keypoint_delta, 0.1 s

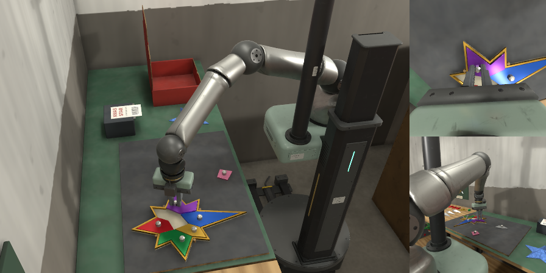R -85 922 819, 1 100 6, 98 0 -19, 14. Base. Camera 960, 0 63 78, 100 -1 0

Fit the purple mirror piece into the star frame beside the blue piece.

R500504500513500497487500503
